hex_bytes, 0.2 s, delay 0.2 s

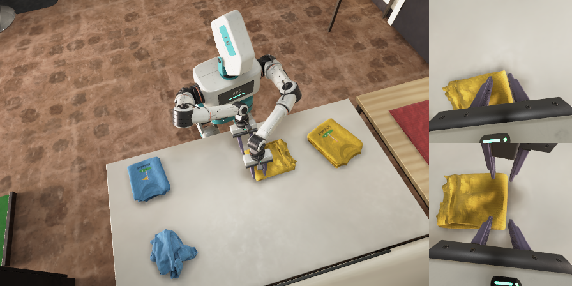R 87 1293 673, 16 91 -39, -97 7 -23, 46. L 134 1292 534, 10 98 -15, -97 6 -23, 45. Base. Camera 1344, -6 87 49, 100 7 0

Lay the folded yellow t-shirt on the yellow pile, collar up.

7F9809844800800800A3B7FB80184B800800800A55800800800
